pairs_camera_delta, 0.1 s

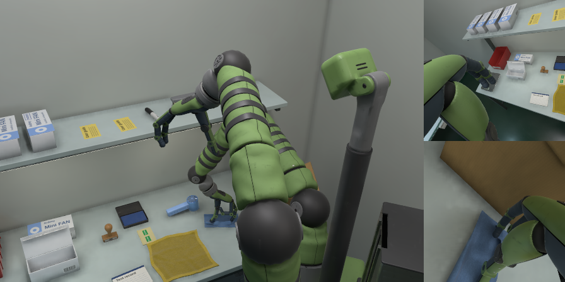R 43 336 1849, -1 92 38, 100 -2 9, 45, tips 15 -2 145, 15 84 144, 7 33 81. L -55 12 1063, -1 85 53, 94 19 -28, 118, tips 15 27 141, 23 -110 144, 6 -110 144. Camera 1283, 1 -85 -53

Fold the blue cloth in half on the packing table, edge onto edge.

R: position x=+1 y=+11 z=-17 rotation rx=-0.1 ry=+0.0 rz=+0.0 grip=-1 thumb thumb_x=+0 thumb_y=+0 thumb_z=+0 index index_x=+0 index_y=+0 index_z=+0 middle middle_x=-1 middle_y=+0 middle_z=+0 | L: position x=+0 y=+0 z=+0 rotation rx=+0.1 ry=+0.0 rz=+0.1
